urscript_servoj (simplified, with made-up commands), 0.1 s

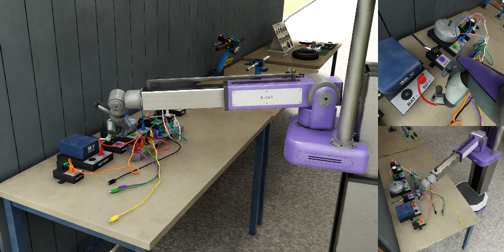R joints -14 86 295 -27 -78 109, 874 124 104, 24 24 -94, 8 -97 -22, 11, tips 17 26 104, 17 69 105, 6 36 86, -9 32 79, -18 32 70. Torso joints 693. Base. Camera 87 1556 805, 27 -89 -37, -95 -30 1
servoj([-0.2389, 1.4958, 0.295, -0.4659, -1.3616, 1.9070])
rq_move(224)
set_thumb([0.017, 0.026, 0.104])
set_index([0.017, 0.069, 0.105])
set_middle([0.006, 0.036, 0.086])
set_ring([-0.009, 0.032, 0.079])
set_little([-0.018, 0.032, 0.070])
set_torso([0.693])
set_base([0.000, 0.000, 0.0000])

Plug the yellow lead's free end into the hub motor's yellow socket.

servoj([-0.2400, 1.5024, 0.295, -0.4519, -1.3657, 1.8560])
rq_move(225)
set_index([0.017, 0.068, 0.105])
set_ring([-0.009, 0.032, 0.078])
